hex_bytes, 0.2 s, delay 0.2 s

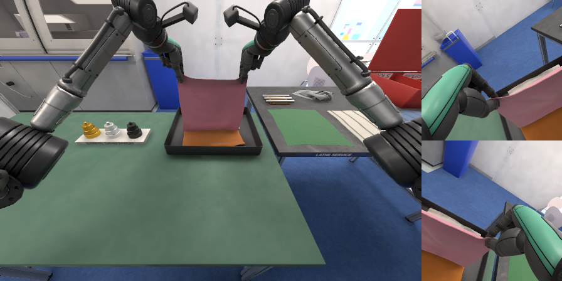R 107 159 506, -13 98 17, 2 -17 98, 0, tips 14 41 124, 17 51 125, 6 45 63, -10 43 56, -22 42 51. L -101 153 505, 14 98 17, -2 18 -98, 0, tips 15 -37 125, 17 -50 125, 7 -45 62, -10 -43 56, -22 -42 51. Base. Head 0 28. Camera 396, 0 66 75, 100 0 0

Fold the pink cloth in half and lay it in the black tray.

7F976F854800800800FFF8008008008008008008008008008008008008008008007F389A85B800800800FE6800800800800800800800800800800800800800800800800800800800800
